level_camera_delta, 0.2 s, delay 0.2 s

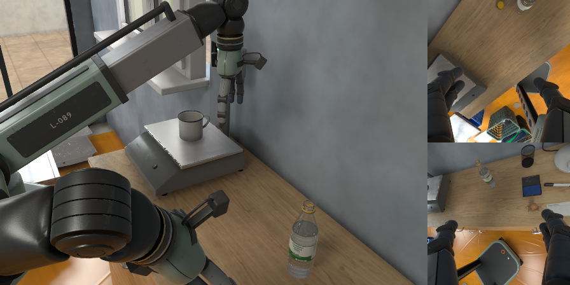R -2 401 390, 40 76 52, 53 28 -80, 126, tips 0 -75 146, 12 74 147, -12 74 147. L 41 409 890, 2 100 0, -28 0 -96, 110, tips 0 64 146, 12 -63 147, -12 -63 147. Camera 788, 0 49 87, 100 -1 0

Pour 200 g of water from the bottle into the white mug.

R500500500 L516564487488514470488t500492501i500510500m500510500
